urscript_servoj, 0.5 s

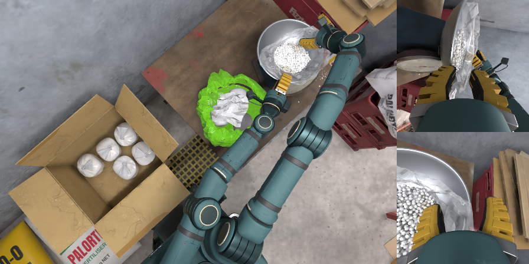R joints 69 51 -8 37 47 56 67, 393 -873 909, 68 -18 -71, 17 -91 39, 68. L joints -60 107 53 26 35 -15 173, 329 -664 908, 33 -91 -24, 8 -22 97, 28. Torso joints 25. Camera 322 -255 1867, 8 -6 -99, -67 -74 0
servoj([1.2058, 0.8922, -0.1465, 0.6423, 0.8265, 0.9792, 1.1637]) # right
rq_move(55) # right
servoj([-1.0512, 1.8747, 0.9286, 0.4580, 0.6037, -0.2669, 3.0239]) # left
rq_move(175) # left
set_torso([0.025])

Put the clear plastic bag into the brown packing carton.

servoj([1.1953, 0.7790, -0.1173, 0.8857, 0.8544, 0.8709, 1.0560]) # right
rq_move(197) # right
servoj([-1.0416, 1.9016, 1.0098, 0.4434, 0.5271, -0.2641, 3.0093]) # left
rq_move(232) # left
